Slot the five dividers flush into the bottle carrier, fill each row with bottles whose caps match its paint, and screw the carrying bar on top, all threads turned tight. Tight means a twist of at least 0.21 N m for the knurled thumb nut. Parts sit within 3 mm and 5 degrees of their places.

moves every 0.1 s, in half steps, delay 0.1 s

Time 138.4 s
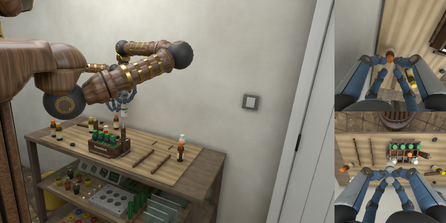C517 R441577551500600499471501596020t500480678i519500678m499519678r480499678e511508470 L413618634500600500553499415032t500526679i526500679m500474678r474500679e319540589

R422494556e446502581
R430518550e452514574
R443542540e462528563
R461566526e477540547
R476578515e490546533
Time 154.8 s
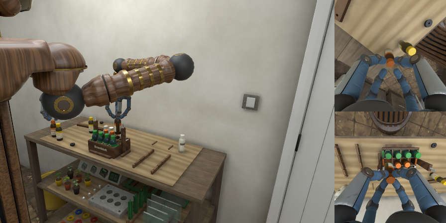C517 R434601546492600500471497596020t500481677i520500678m499520678r480499678e514521472 L318625595503599490588493453035t500528679i528500678m500472679r473500679e226539551

R500548496e499526512 L501520493
R500538496
R501530497 L501500497
R501532497
R501538497
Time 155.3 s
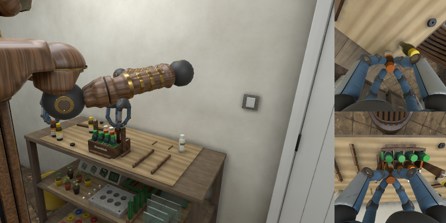C517 R434615546492600500471497596020t500481677i520500678m499520678r480499678e514527474 L318631594503599490588493453036t500528679i528500679m500472679r472500679e226542551

R501544497
R500546496i483498490m500483490r519501489e498526510
R500536496e499518507
R501524497e500516504 L498498496
R501512497
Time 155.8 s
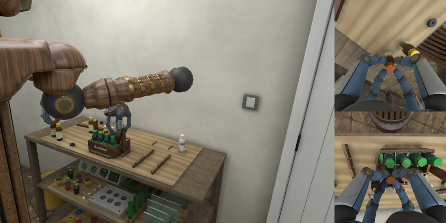C517 R434627546492600500471497596020t500481677i520500678m499520678r480499678e514534476 L318631594503599490588493453036t500528679i528500679m500472679r472500679e226542551

hold
hold
hold
Rt500506497i491499496m500491496r510501496 Lt500495500i495500500m500505500r506500500
Rt500499500i499500500m500499500r501500500 Lt500489500i490500500m500511500r511500500
Ri501500500m500501500r499500500 Lt500488500i489500500m500512500r512500500
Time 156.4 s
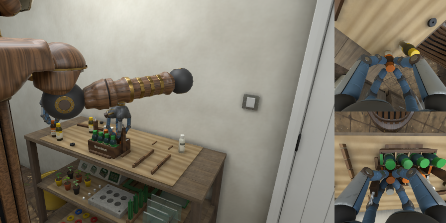C517 R434629546492600500471497596021t500480678i520500678m499520678r480499679e514535476 L318631594503599490588493453031t500525679i526500679m500474679r475500679e226542551

Rt500499499i501500499m500501499r499500499 Lt500498499i496500498m500504498r504500498
Rt500499499i502500499m500502499r498500499 Lt500496496i492501495m500510494r510500494
Rt500498499 Lt500490493i485500490m500517489r517500489
Rt500499500 Lt500487492i482500489m500519488r519500488
Lt500488493
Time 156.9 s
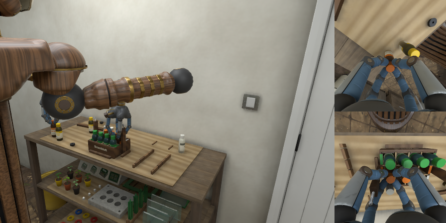C517 R434629546492600500471497596026t500477677i523500678m499523678r477499678e514535476 L318631594503599490588493453020t500520678i520500678m500480678r481500678e226542551

R501490497 L501488497500498500500
R501470497 L501472497m500518490r518500490
R503450497 L503452497500496500500
R503438497499502498500r499500500e497462497 L507432495500490500500
R509426496499504498500t500498501i502500501m500502501r498501501e495454493 L512418493503484501500
